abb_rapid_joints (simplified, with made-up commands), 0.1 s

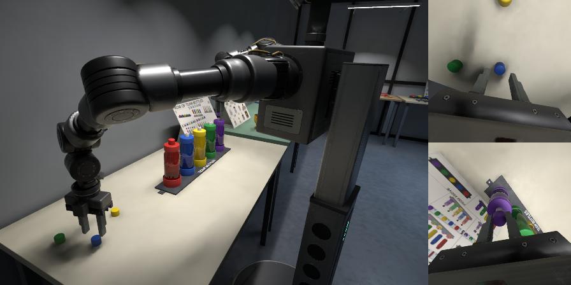R joints 107 21 -117 88 -70 16 79, 579 -197 231, 0 0 -100, -98 22 0, 26. L joints 89 77 -124 86 -56 2 -141, 370 630 50, -1 -1 -100, -87 -49 1, 43. Torso joints 802. Base. Camera -236 848 537, 59 -73 -34, -77 -64 4
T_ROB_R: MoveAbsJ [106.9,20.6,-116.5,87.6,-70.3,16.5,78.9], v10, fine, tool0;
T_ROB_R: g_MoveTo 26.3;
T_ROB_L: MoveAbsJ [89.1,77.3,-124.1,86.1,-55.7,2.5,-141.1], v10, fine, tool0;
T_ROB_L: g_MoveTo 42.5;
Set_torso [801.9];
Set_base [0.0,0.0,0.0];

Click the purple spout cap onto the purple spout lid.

T_ROB_R: MoveAbsJ [107.0,20.7,-116.5,87.8,-70.3,16.4,79.0], v20, fine, tool0;
T_ROB_R: g_MoveTo 15.5;
T_ROB_L: MoveAbsJ [89.0,77.4,-124.1,86.3,-55.3,2.0,-140.8], v20, fine, tool0;
Set_base [0.1,0.0,0.0];
